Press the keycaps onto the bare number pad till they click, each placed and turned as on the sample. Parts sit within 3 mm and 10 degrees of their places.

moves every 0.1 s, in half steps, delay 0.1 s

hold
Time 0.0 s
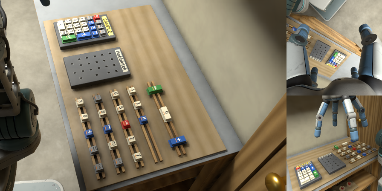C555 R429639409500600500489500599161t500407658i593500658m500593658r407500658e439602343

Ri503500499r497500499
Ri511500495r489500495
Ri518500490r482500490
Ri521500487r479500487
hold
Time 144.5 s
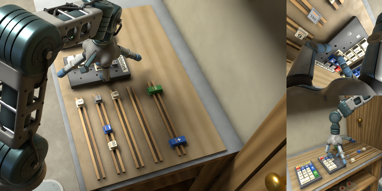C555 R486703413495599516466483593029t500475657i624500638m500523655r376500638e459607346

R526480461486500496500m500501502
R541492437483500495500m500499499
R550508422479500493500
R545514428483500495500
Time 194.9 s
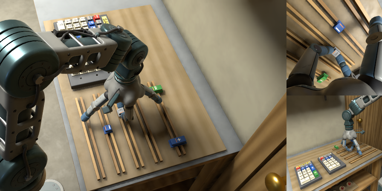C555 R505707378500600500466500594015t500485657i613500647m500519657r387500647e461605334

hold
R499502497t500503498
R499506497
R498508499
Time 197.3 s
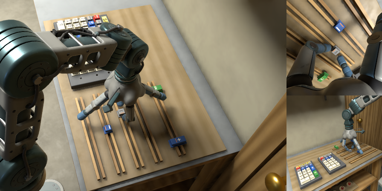C555 R505705378500600500466500594031t500475658i624500638m500525658r376500638e460605334

R500490500500440500500
R500498500500412500500
R500500500498404499500
R500500500498404499500
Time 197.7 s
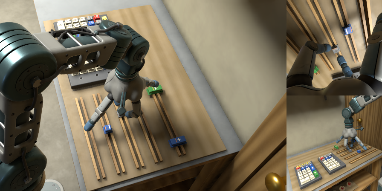C555 R505703378500600501428500569031t500475658i624500638m500525658r376500638e460605332

R500500500500402500500
R500500500500402500500
R500500500500404500500
R498500499500420500500
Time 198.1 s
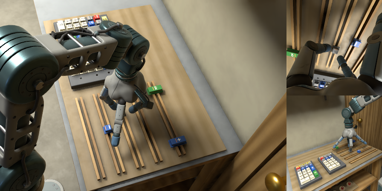C555 R505703378500600500400500505031t500475658i624500638m500525658r376500638e461605332

R496500498500446500500
R496500498500470500500
R496502498500482500500
R496502498500488500500
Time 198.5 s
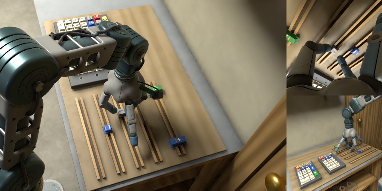C555 R504703378500600500405500470031t500475658i624500638m500525658r376500638e461605331

hold
hold
hold
R501510503500500500500t500506500m500495500
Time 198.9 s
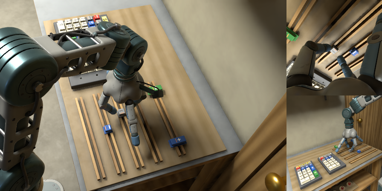C555 R504703378500600500406500466031t500475658i624500638m500525658r376500638e460605331

R501520503500498500500
R499522502t500506500m500495500
R500516500t500505500m500495500
Rt500503499m500497499
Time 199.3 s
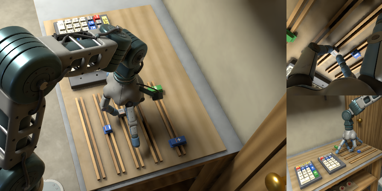C555 R504707378500600500406500465019t500482658i624500638m500520658r376500638e462606332

R500502500t500505498i498500502m500493497r503500503
Ri495500504r506500505
R500498500t500504498i493500506r507500506
R500486500i493500505r507500505
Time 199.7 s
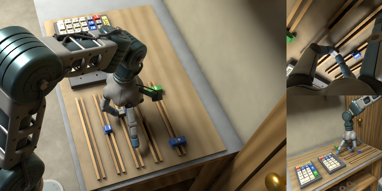C555 R504708378500600500406500465015t500484657i621500641m500518657r380500642e462606332

R500474500i493500505r507500505
R500458500i493500505r507500505
R500452500500506500500i494500504r507500504
R500468500500534500500i494500504r506500504
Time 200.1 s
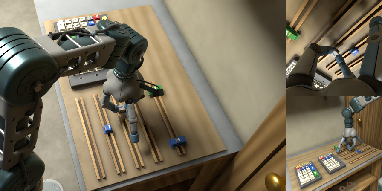C555 R504701378500600500406500465014t500484657i612500647m500518657r388500648e460605331

R500488500500566500500
R500500500499582502500
R500500500499584502500
R500500500500584500500
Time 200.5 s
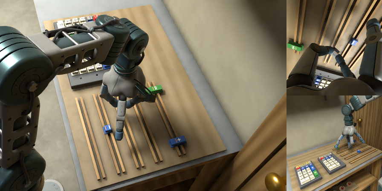C555 R504698378500600500401500512014t500484657i608500650m500518657r393500651e459604330

R500500500500584500500
R500500500500584500500e500500500
R500500504500580500500
R497498521501556503500
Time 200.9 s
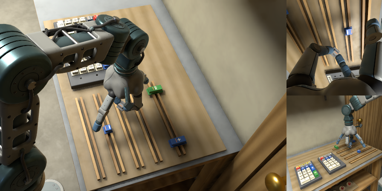C555 R504698378500600500426500567014t500484657i608500650m500518657r393500651e458604331

R494496543506530505500
R491496575512522508500
R488496600515526507500
R487498612516528509500
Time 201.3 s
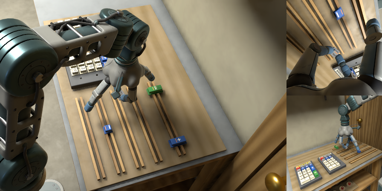C555 R502698390497600506446493584014t500484657i608500650m500518657r393500651e460605335

R485500612517528510500
R489504594516524507500
R489510574513520506500
R494518543
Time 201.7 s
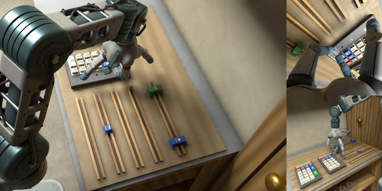C555 R499698412493598517463482591014t500484657i608500650m500518657r393500651e464607346

R499522517
R501514503503500499500
hold
hold
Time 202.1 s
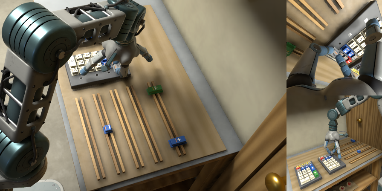C555 R499702416493598519466479592014t500484657i608500650m500518657r393500651e465609350

R499504497
R499508497
R498510499t500503499i499500501m500493497
R500510500
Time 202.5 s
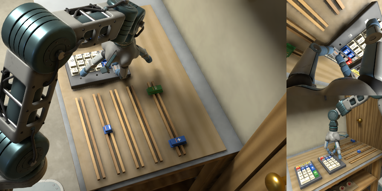C555 R499703415493598519466479592014t500484657i608500650m500518657r393500651e465609350

hold
hold
hold
R500500500500502500500t500502499m500497499
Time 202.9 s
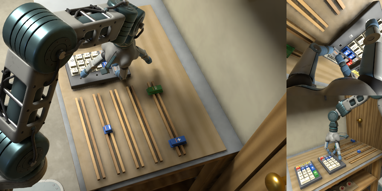C555 R498704415493598520466479592014t500484658i607500651m500517657r393500651e465609350

Rt500501500m500501500
Rt500498500m500502500
Rt500495500m500504500
Rt500492500i505500497m500507500r495500497
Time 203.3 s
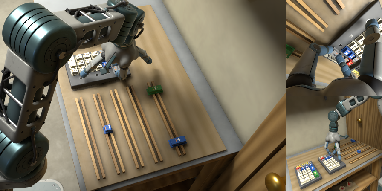C555 R499704415493598520467479592017t500482658i607500651m500519657r393500651e465609350

Ri511500492m500508500r489500493
R500498500i512500491m500509501r487500491
Ri511500492m500509502r489500492
R500498500i507500494m500504502r493500494
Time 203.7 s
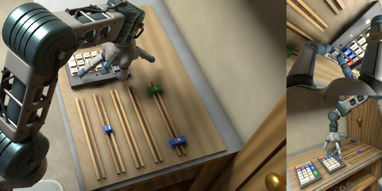C555 R499703415493598520467479592031t500475658i617500644m500525657r382500644e465609350

R501492498498500499500i505500496m500499501r496500496
R505490489495500498500m500497500
R508492477490500498500
R509502475490500498500i501500499r499500499
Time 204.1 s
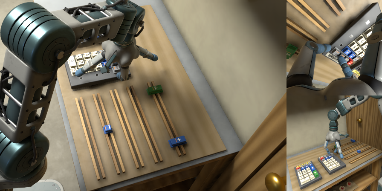C555 R499702414494598517467482593032t500475658i623500639m500526658r377500639e465608350

R507514485m500499500
R502520496
R501524498
R502528496
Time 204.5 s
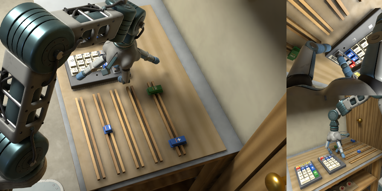C555 R500703412495599515466484593030t500475658i624500639m500524657r376500639e465608350

hold
R502512495
R502492496
R499480487
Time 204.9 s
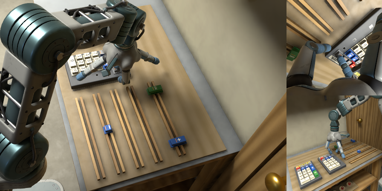C555 R500703411495599515466484593031t500475658i624500639m500525657r376500639e465608349

R495480472495500498500
R490486443493500497500
R488494418493500497500
R486496399490500498500
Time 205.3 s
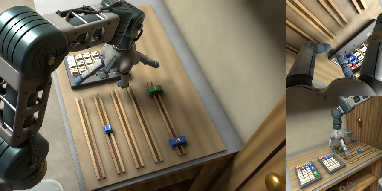C555 R499700403496599511467488593031t500475658i624500639m500525658r376500638e462606345

R485498395490500498500
R485500395490500498500
R485500395490500498500
R486504404490500498500
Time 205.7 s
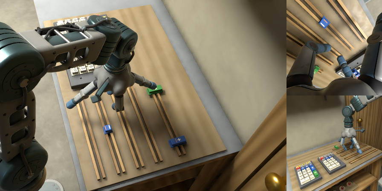C555 R497700381499600505466494594031t500475658i624500639m500525658r376500638e455603331

R488514423490500498500
R492520444
R495516463
R496510479
